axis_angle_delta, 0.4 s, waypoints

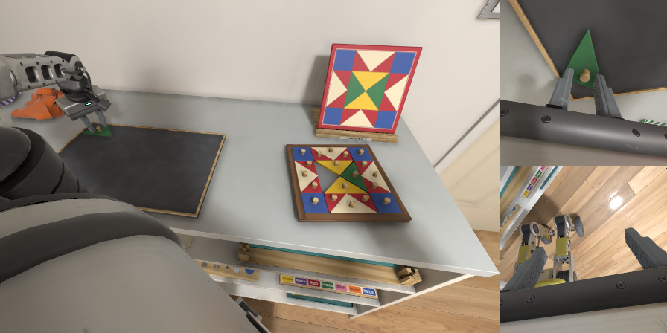R 274 -296 1059, 0 0 -100, 0 -100 0, 110. L 218 791 835, -2 26 -96, -100 -4 0, 29. Base. Head 39 47. Camera 102 50 1242, 53 43 -74, 63 -78 0

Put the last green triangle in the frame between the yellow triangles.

right position: 0.0 0.0 0.0
left position: 0.0 0.0 -0.1; gripper: 0.0
base: 0.0 0.0 0.0
head: -0.1 0.0
